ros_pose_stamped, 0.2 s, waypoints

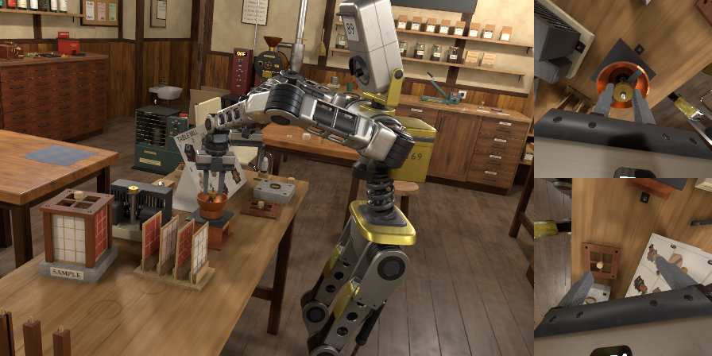R 421 -160 192, 0 0 -100, 97 22 0, 110. L 504 39 165, 0 0 -100, -98 -21 0, 33. Base. Camera 422 1307 663, -6 -94 -33, -99 2 11
right_pose: {position: {x: 0.4211, y: -0.1605, z: 0.1916}, orientation: {x: 0.623, y: 0.782, z: 0.002, w: 0.001}}
right_gripper: {position: 0.1100}
left_pose: {position: {x: 0.5037, y: 0.0394, z: 0.1648}, orientation: {x: 0.779, y: -0.627, z: 0.001, w: 0.001}}
left_gripper: {position: 0.0330}
base: {forward: 0.0000, left: 0.0000, turn_left: 0.000}

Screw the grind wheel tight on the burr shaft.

right_pose: {position: {x: 0.4211, y: -0.1607, z: 0.1916}, orientation: {x: 0.623, y: 0.782, z: 0.002, w: 0.001}}
left_pose: {position: {x: 0.5036, y: 0.0394, z: 0.1643}, orientation: {x: 0.776, y: -0.631, z: 0.001, w: 0.001}}
left_gripper: {position: 0.0232}
